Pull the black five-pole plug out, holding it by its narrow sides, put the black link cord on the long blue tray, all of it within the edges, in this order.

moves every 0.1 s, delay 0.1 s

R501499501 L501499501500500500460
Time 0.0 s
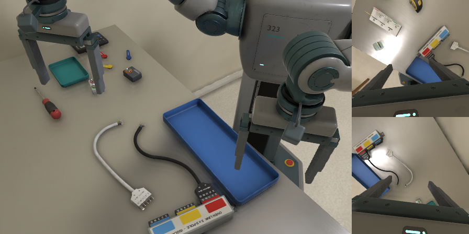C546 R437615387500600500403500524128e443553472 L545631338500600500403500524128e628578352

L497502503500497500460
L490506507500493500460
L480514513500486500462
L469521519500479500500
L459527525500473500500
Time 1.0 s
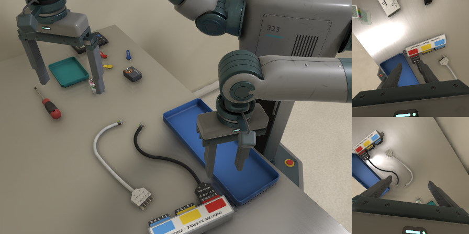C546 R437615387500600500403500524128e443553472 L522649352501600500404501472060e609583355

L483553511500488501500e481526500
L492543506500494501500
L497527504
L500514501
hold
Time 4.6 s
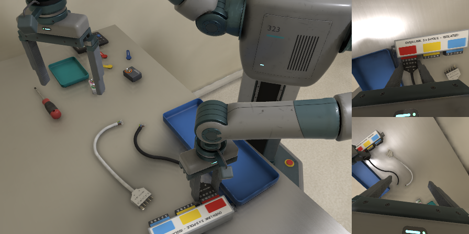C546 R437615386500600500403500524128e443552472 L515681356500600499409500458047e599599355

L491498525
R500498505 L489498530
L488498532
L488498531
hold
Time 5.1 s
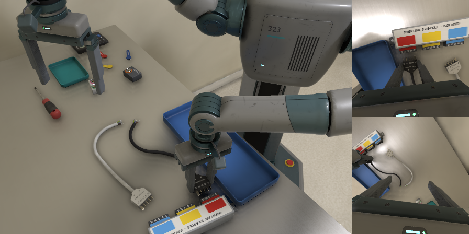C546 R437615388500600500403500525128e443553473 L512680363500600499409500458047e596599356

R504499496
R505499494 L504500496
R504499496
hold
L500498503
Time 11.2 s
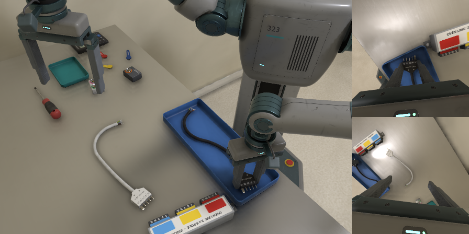C546 R437615387500600500403500524128e443553472 L544683365500600500403500474047e626599346

hold
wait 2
L502497500
L502491500
L501483500
L501471501
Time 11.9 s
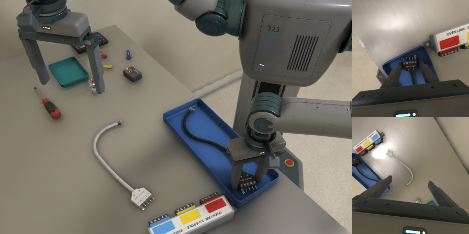C546 R437615387500600500403500524128e443553472 L544683365500600500403500474060e626599346

L501461501
L501450501
L501444501
L501444501
L501449501
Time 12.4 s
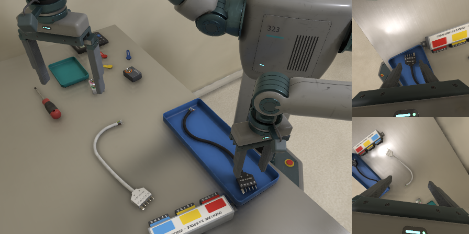C546 R437615387500600500403500524128e443553472 L544667365500600500404500474060e628590348

L501460501e500477507
L502472501
L502484501
hold
hold
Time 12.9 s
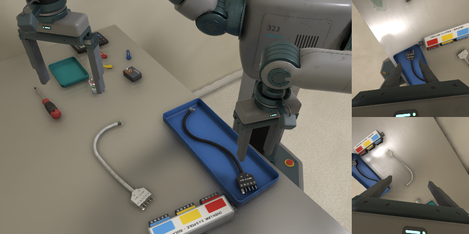C546 R437615387500600500403500524128e443552472 L544651365500600500403500474060e629581351

hold
L501499501
hold
hold
hold
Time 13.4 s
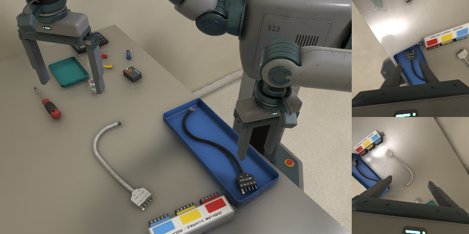C546 R437615387500600500403500524128e443552472 L544651365500600500403500474060e629581351

hold
hold
hold
hold
hold
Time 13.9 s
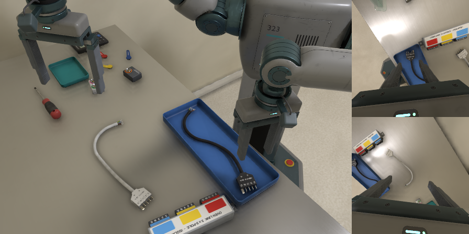C546 R437615387500600500403500524128e443552472 L544651365500600500403500474060e628581351

done
